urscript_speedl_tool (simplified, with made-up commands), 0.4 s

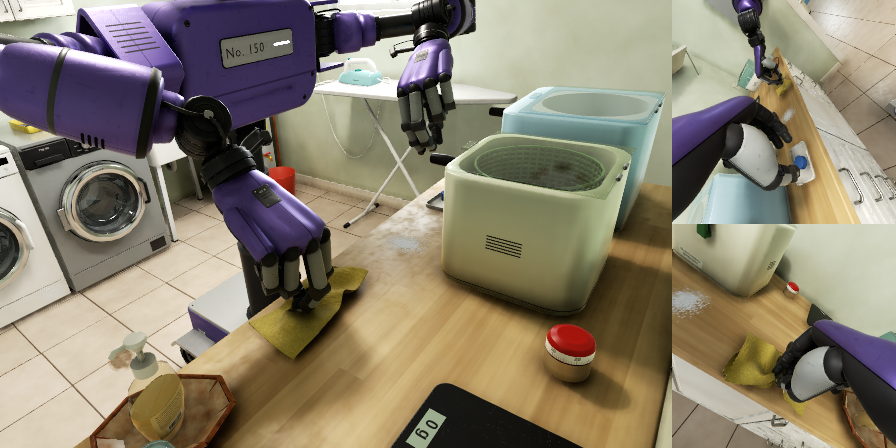R -101 490 659, 0 100 1, 78 1 -62, 0, tips 27 79 212, 41 94 218, 10 91 215, -18 75 98, -39 74 89. L 219 368 1126, 24 95 -20, 51 5 86, 56, tips 26 -41 218, 41 -122 220, 11 -123 219, -17 -70 116, -37 -68 105. Camera 515, -3 47 88, 100 7 0

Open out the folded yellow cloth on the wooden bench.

right: speedl(in_tool([0.002, 0.001, -0.007, -0.01, 0.00, 0.00]), a=5)
right: rq_move(255)
right: set_thumb([0.000, 0.007, -0.002])
right: set_index([-0.001, -0.006, 0.001])
right: set_middle([0.001, -0.003, 0.001])
right: set_ring([0.000, 0.000, 0.000])
right: set_little([0.000, 0.000, 0.000])
left: speedl(in_tool([0.000, 0.000, 0.000, 0.00, 0.00, 0.00]), a=5)
left: rq_move(171)
left: set_thumb([0.000, 0.000, 0.000])
left: set_index([0.000, 0.000, 0.000])
left: set_middle([0.000, 0.000, 0.000])
left: set_ring([0.000, 0.000, 0.000])
left: set_little([0.000, 0.000, 0.000])
